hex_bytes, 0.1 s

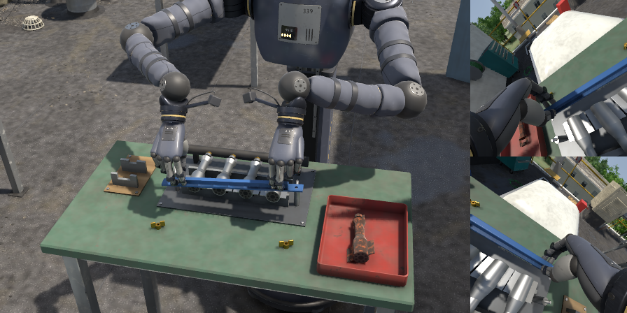R -161 818 1070, 7 100 -2, -22 0 -98, 7, tips 15 35 125, 24 57 125, 6 57 125, -10 40 59, -21 40 53. L 74 798 1020, 0 100 0, 24 0 97, 7, tips 14 -35 124, 24 -57 126, 6 -57 125, -10 -43 56, -22 -42 51. Base. Camera 908, -2 58 82, 100 3 0

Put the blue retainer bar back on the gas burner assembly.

7F67737BE8057C980CFFF80080080080080080080080080080080080080080080080887E7EC800800800FFF800800800800800800800800800800800800800800800800800800
